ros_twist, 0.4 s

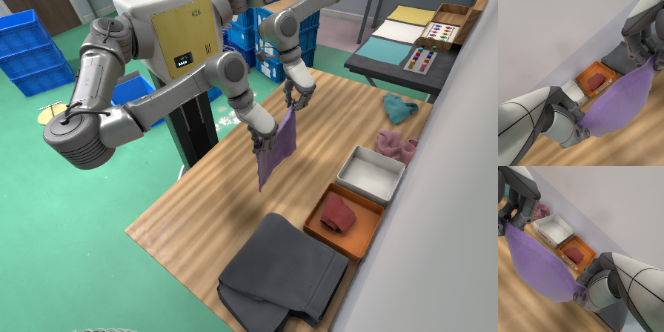R 559 -76 1071, -20 -8 -98, 92 33 -21, 0, tips 18 47 133, 26 61 135, 6 59 135, -12 55 131. L 512 113 1073, -21 -3 -98, -97 -13 21, 0, tips 17 -42 134, 25 -57 134, 7 -56 138, -11 -51 132. Base. Camera 955 -396 1601, -51 36 -78, 64 76 -7

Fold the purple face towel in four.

right_twist: {linear: {x: 0.000, y: 0.000, z: 0.000}, angular: {x: 0.00, y: 0.00, z: 0.00}}
right_gripper: {position: 0.000}
right_thumb: {thumb_x: 0.000, thumb_y: 0.000, thumb_z: 0.000}
right_index: {index_x: 0.000, index_y: 0.000, index_z: 0.000}
right_middle: {middle_x: 0.000, middle_y: 0.000, middle_z: 0.000}
right_ring: {ring_x: 0.000, ring_y: 0.000, ring_z: 0.000}
left_twist: {linear: {x: 0.000, y: 0.000, z: 0.000}, angular: {x: 0.00, y: 0.00, z: 0.00}}
left_gripper: {position: 0.000}
left_thumb: {thumb_x: 0.000, thumb_y: 0.000, thumb_z: 0.000}
left_index: {index_x: 0.000, index_y: 0.000, index_z: 0.000}
left_middle: {middle_x: 0.000, middle_y: 0.000, middle_z: 0.000}
left_ring: {ring_x: 0.000, ring_y: 0.000, ring_z: 0.000}
cmd_vel: {linear: {x: 0.000, y: 0.000}, angular: {z: 0.000}}
